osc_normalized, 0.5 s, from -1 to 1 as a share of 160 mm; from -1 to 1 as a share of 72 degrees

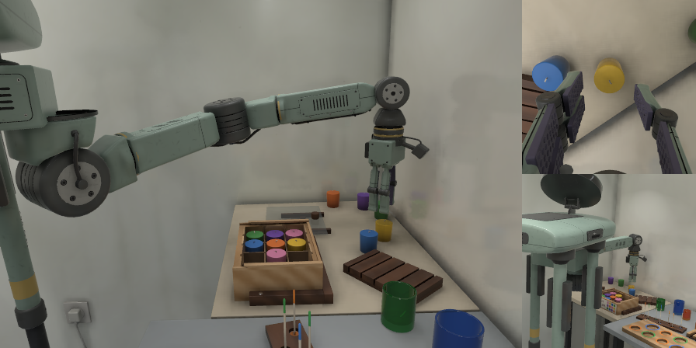R 870 -36 96, 0 0 -100, 90 44 0, 51. Base. Camera 301 -653 386, 37 89 -26, 92 -40 -4

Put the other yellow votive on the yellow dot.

[0.006, -0.009, -0.149, 0.000, 0.000, 0.000, 0.15, 0.000, 0.000, 0.000]
